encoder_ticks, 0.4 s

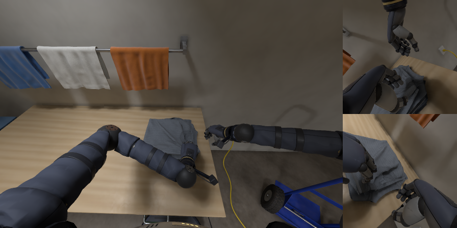R joints 85 65 -115 120 41 -37 51, 469 -218 933, 0 0 -100, 87 49 0, 30, tips 15 24 125, 21 69 125, 4 70 125, -13 70 122, -28 72 109. L joints 64 4 -112 110 2 -92 98, 406 -101 907, 34 -1 -94, -89 32 -32, 28, tips 15 -25 124, 21 -68 125, 4 -69 125, -12 -69 121, -27 -71 109. Torso joints 782. Base. Head 0 46. Camera 131 0 1494, 70 0 -72, 0 -100 0
3012,2782,743,3416,2515,1622,2627,30,15,24,125,21,69,125,4,70,125,-13,70,122,-28,72,109,2773,2097,773,3304,2068,997,3164,28,15,-25,124,21,-68,125,4,-69,125,-12,-69,121,-27,-71,109,782,0,0,2048,2048,2570

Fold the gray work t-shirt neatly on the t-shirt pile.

3013,2783,743,3417,2515,1622,2627,30,15,23,124,21,70,126,4,69,125,-13,70,122,-28,71,109,2825,2175,812,3347,2141,1049,3135,29,15,-25,124,21,-68,125,4,-69,125,-13,-69,122,-27,-70,109,782,0,0,2048,2048,2571
